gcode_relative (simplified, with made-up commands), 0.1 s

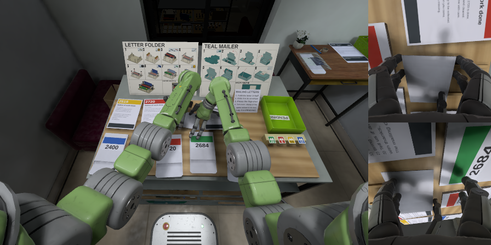R 563 -51 52, -9 38 -92, -99 2 10, 126, tips 19 -74 147, 18 73 147, -18 74 147, -18 -74 146. L 611 37 50, -1 24 -97, 100 -5 -2, 105, tips 18 60 146, 18 -62 147, -18 -62 147, -18 60 146. Base. Head 0 55. Camera 107 -1 727, 57 0 -82, 0 -100 0

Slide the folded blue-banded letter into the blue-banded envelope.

T2 G91 G1 X0.0 Y0.0 Z0.0 A0.0 B0.0 C0.0 S99.2
T2 M100 (index) 0.0 2.2 -0.2
T2 M100 (middle) 0.0 2.3 -0.2
T2 M100 (ring) 0.0 -2.2 -0.1
